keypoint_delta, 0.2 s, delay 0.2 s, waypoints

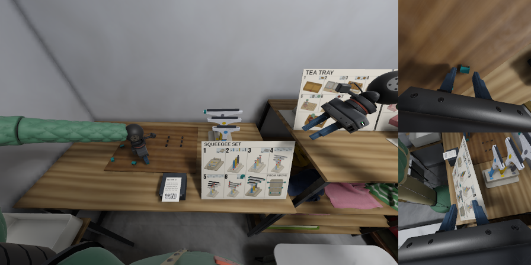R 397 320 350, -62 79 1, 2 0 100, 36. L -316 645 472, 0 100 1, 52 1 -86, 38. Base. Camera 696, 0 68 73, 100 0 0

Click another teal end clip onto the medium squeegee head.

R499499501502502498501502498 L499522499499499499500499500 B500500500
